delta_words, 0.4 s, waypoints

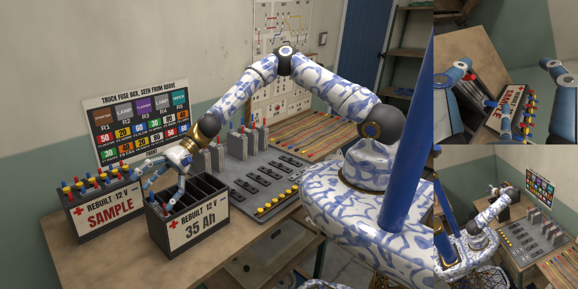R -204 440 616, -66 50 -56, -75 -48 45, 125, tips 0 -71 146, 61 35 147, -61 35 146. Base. Camera 666, -2 45 90, 100 4 0

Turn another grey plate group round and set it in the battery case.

R right 13 up 29 away 86 tipnear 2 cw 15 tipright 2 open 4t500498500i501501500m499501500 B500500500
